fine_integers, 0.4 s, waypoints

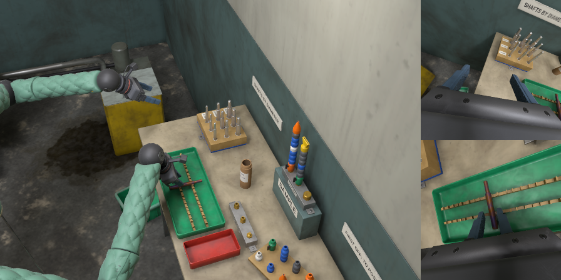R 728 322 71, 38 24 -89, 28 -95 -14, 27. L 616 678 188, 73 30 -61, 41 -91 4, 90. Base. Camera 861 -854 1459, -1 71 -71, 100 -1 -2
72775,32161,7137,-28552,-3737,-6201,2716,61575,67836,18782,-26290,-5930,-13063,9026,0,0,0

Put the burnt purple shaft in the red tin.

74257,33263,3508,-28457,-3776,-6278,2716,61591,67834,18771,-26292,-5931,-13064,9027,5,-3,-3
